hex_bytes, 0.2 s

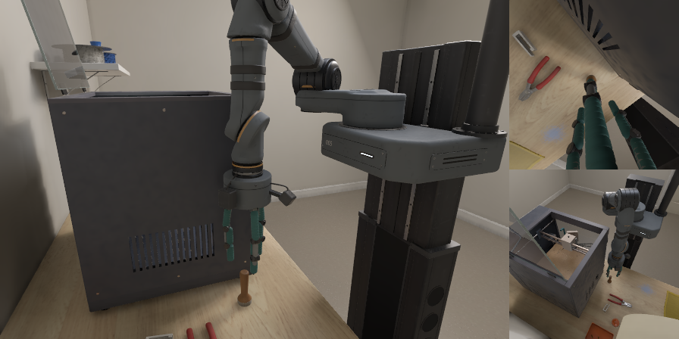R -16 378 573, -1 100 1, -35 -1 94, 64. Camera 505, 0 29 96, 100 0 0

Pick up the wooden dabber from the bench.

7F780D839800800800805
